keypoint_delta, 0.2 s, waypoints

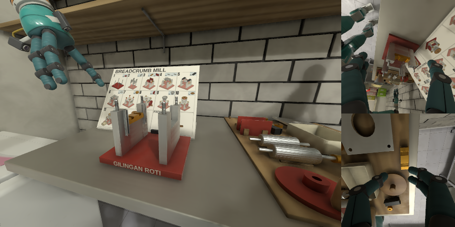R 611 83 340, -2 100 -3, 95 1 -30, 44, tips 0 -31 145, 12 30 147, -12 30 147. L -209 -10 281, 43 90 2, -6 1 100, 126, tips 0 75 146, 12 -74 147, -12 -74 147. Base. Head -20 14. Camera 186, 0 24 97, 100 0 0

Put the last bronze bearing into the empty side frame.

R520504503500500502500500502t500500500i500500500m500500500 L500500500500500495500500504i500499500m500501500 B500500500
